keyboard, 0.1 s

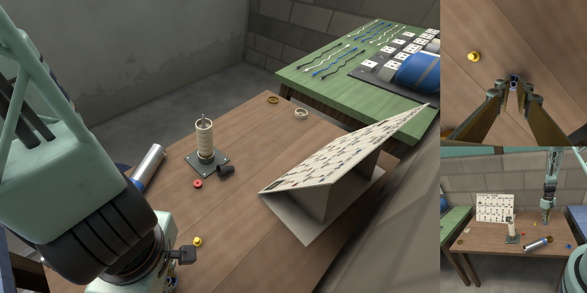R -125 548 87, 0 100 0, -13 0 -99, 15. Camera 584, 0 74 67, 100 0 0

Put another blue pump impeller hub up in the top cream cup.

> r8 w1 x15
